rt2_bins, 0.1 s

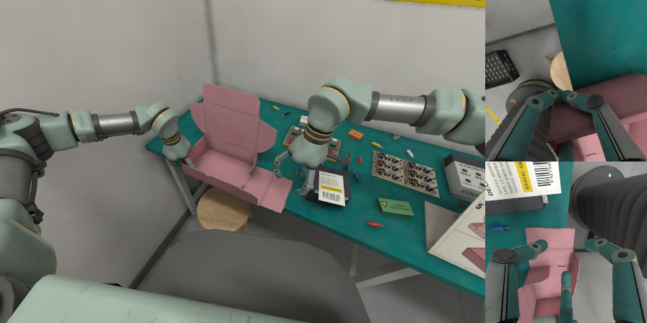R 429 -88 935, -14 13 -98, -72 67 19, 66, tips 0 -41 146, 35 20 147, -36 21 147. L 517 298 823, 11 -3 -99, 99 -5 11, 4, tips 0 1 144, 2 -8 146, -18 -8 143. Base. Head 9 49. Camera 104 13 1375, 64 10 -76, 15 -99 0

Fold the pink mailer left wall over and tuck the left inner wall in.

0 128 128 128 128 128 128 136 128 128 128 128 128 128 128 128 128 125 135 128 128 128 131 232 128 128 128 128 128 128 128 128 128 126 128 124 128 128
